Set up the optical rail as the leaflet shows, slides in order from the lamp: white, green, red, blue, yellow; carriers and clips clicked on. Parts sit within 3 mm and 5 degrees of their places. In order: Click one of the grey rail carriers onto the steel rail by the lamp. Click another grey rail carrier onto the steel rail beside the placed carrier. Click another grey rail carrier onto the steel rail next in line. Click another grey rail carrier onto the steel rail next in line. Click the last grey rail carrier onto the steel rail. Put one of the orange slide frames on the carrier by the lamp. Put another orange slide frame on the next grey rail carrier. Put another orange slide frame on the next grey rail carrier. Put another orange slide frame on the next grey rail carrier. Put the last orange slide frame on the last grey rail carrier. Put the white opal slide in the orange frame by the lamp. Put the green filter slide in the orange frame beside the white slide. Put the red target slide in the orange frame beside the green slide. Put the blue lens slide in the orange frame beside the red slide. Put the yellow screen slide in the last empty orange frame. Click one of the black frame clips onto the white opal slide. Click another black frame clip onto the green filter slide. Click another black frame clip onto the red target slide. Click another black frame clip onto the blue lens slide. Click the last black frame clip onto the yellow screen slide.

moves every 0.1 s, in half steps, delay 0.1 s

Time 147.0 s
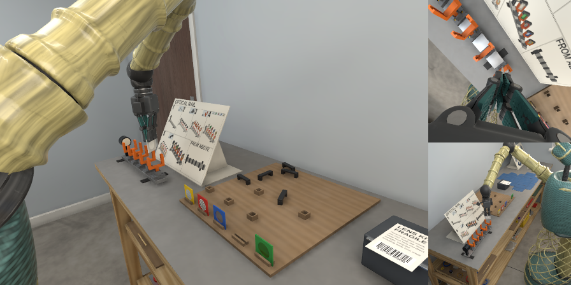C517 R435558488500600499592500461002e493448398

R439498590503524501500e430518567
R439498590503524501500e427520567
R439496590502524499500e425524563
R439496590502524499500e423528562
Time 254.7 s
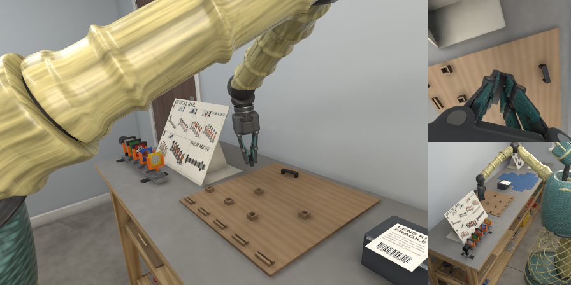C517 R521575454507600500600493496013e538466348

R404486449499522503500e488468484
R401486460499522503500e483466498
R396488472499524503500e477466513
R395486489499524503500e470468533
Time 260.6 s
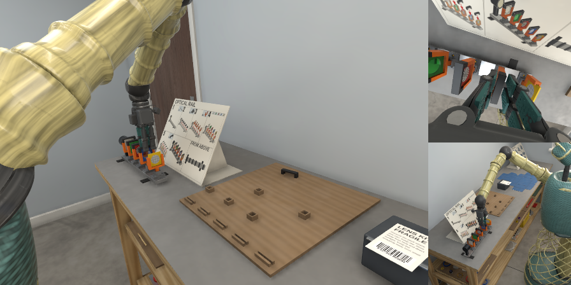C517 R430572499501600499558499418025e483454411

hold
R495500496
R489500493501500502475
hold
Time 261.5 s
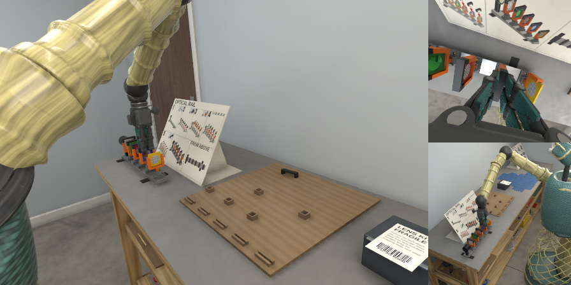C517 R429572498500600499558499418013e483454410

R499504498
R500510500
R500516500
R500518500
hold
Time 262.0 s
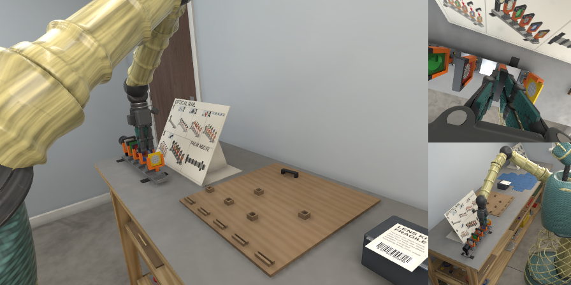C517 R429572498500600500558500418013e483454410

hold
hold
R499508498
R499502498500500500516
R500500500
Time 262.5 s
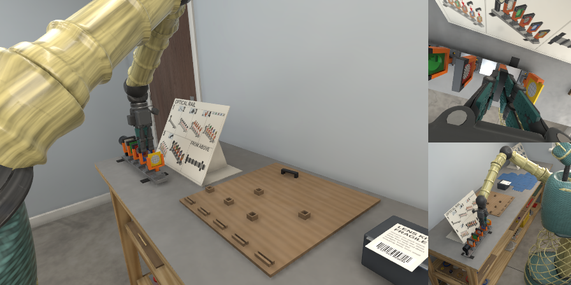C517 R429572498500600500558500418014e483453410

R500498500
hold
hold
hold
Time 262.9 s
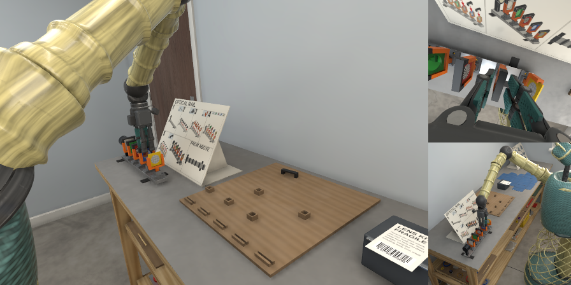C517 R429572498500600500558500418030e483453410

R500482500e504496495
R501460497499502498506e506486487
R513442490499508498500e507470473
R526436481500514500500e513460458
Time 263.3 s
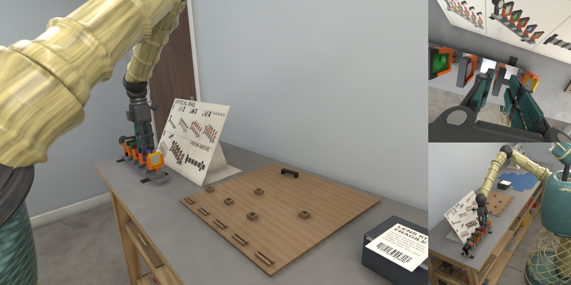C517 R430564498501600500555499417036e484450407

R548446463500520500500e530460444
R572460448500524500500e542462432
R584476441498524501500e549468428
R584490438498524501500e548476431
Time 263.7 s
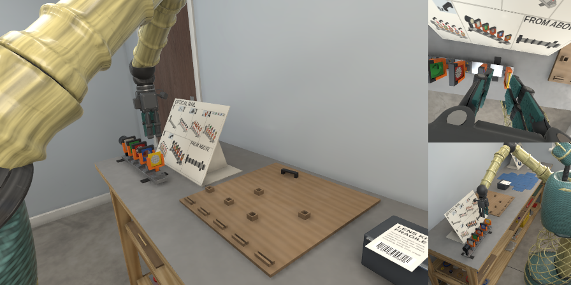C517 R444555487500600500541500409036e492441393

R584502438500526500500e547480432
R584506438499526498500e543484434
R584508438497524499500e541488435
R584508438498524501500e540490433
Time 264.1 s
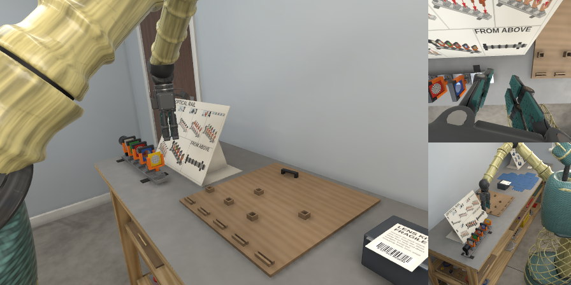C517 R463556474500600500523500403036e502438378

R586510437499526498500e539490432
R586508437499526498500e536492434
R584508438499524498500e534494435
R585510440499524498500e531498434
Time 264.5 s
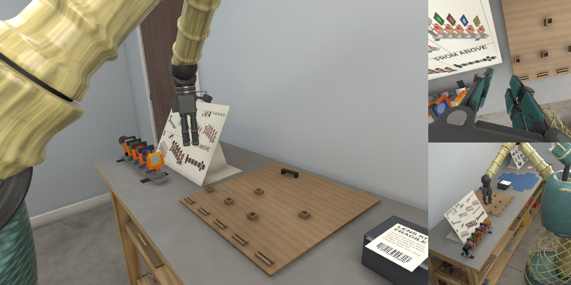C517 R482558460500600500503500400036e511436362

R587510443499524498500e531502437
R590508451500524500500e529504442
R595508460498524501500e527508450
R599510471497526499500e526514460
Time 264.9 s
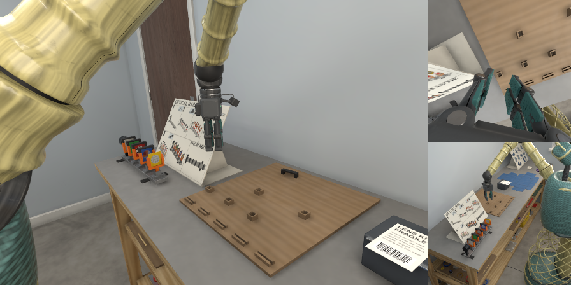C517 R502560448499600500485500401036e518438348

R603510487499526498500e525520474
R604510501499524498500e522522490
R602510518499524498500e518524508
R597510532499524498500e516528523
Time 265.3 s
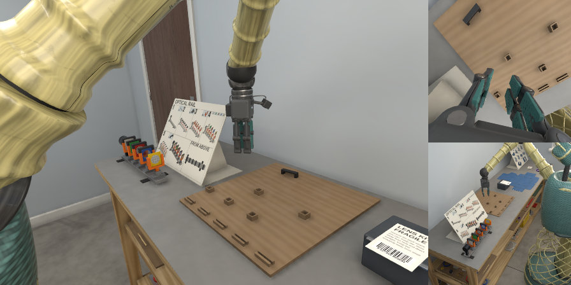C517 R525562448499600500466499406036e524443345

R595510545499526498500e512530537
R593514551501526497500e511534547
R589520555501524497500e510538554
R584530554501524497500e509544560
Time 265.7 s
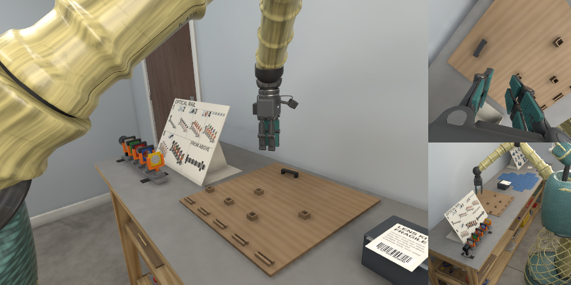C517 R546566458499600499448499414036e527451355

R573548548501524497500e509550560
R559562540501524497500e508552555
R538562527501524497500e505542545
R520556514501524497500e503530533
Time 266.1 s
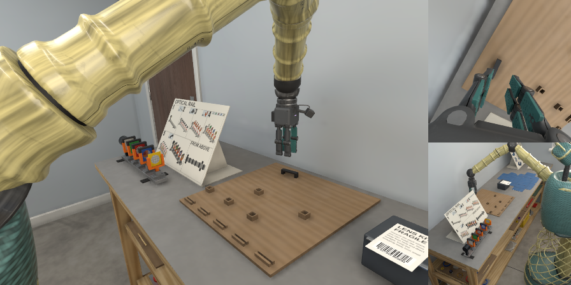C517 R560578466499600499433499426036e529462366

R506540506501518497500
R500524504502512499500
R498510504502506499500
hold
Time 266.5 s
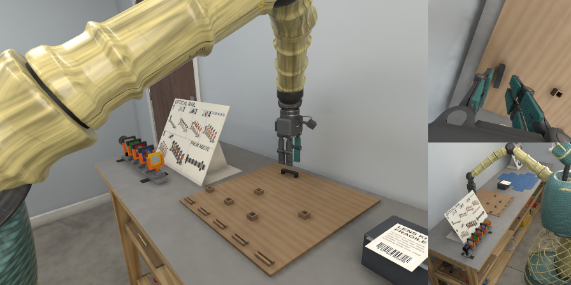C517 R561584467500600500426499433036e529465370

hold
hold
hold
R500516500
R502532499
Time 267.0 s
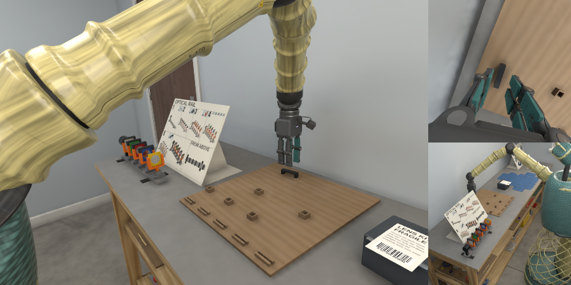C517 R561584467500600500426500433036e529465370

R502542496
R502542496
R499534498e507522505
R498520501
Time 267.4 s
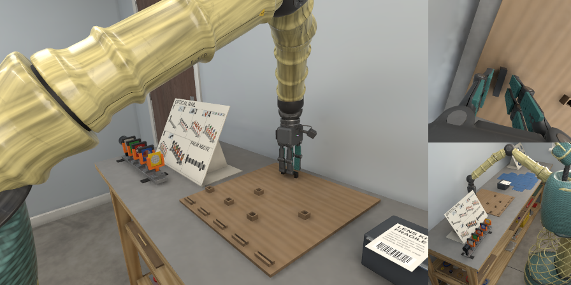C517 R562594467500600500426500433036e530470372

R500508500
hold
R497500499500500500464
hold
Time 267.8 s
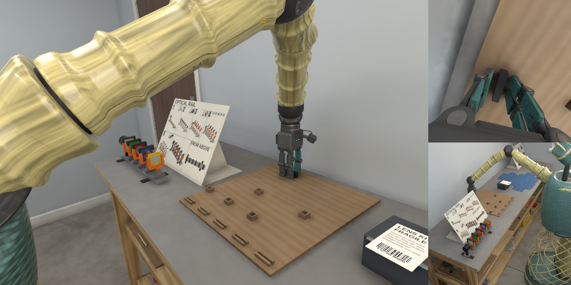C517 R562595467500600500426500433036e530471372

hold
hold
hold
hold
R498480501
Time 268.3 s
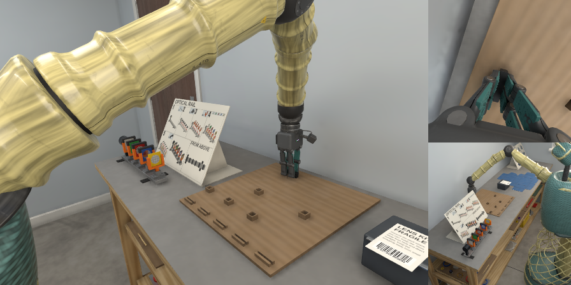C517 R562596467500600500426500433013e530471372

R495462499500498500500
R474452487500490500500
R449456476500484500500
R428462467500478500500e492450458
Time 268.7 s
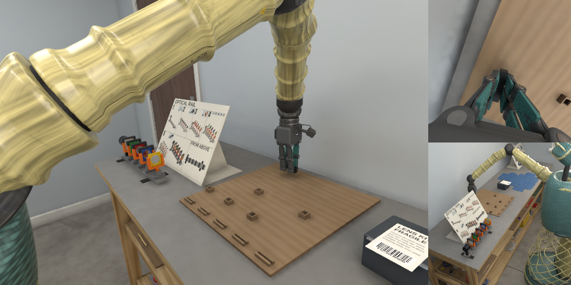C517 R558588465500600500429500429013e528463368

R415468461498472501500e493452456
R408474456498470501500e488452459
R406478457498472501500e487458461
R406480457499472503500e486460464
